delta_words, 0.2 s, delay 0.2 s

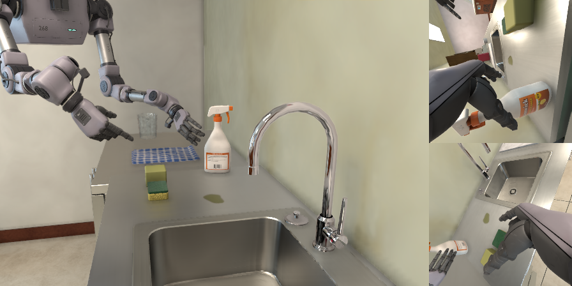R -282 212 998, 50 46 73, 51 53 -68, 71, tips 15 -12 123, 26 103 125, 5 43 74, -11 40 66, -27 38 60. L -60 318 1317, 84 53 -14, 17 -1 98, 96, tips 15 11 123, 26 -105 125, 5 -105 126, -16 -105 122, -39 -100 104. Base. Camera 458, 0 25 97, 100 0 0

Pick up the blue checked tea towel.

R right 0 tipaway 0 close 1t500500500i500501500m500500500r500500499l500500499 L left 12 up 9 away 2 tipaway 0t500501500i500499500m500499500r500499500l500498499 B500500500
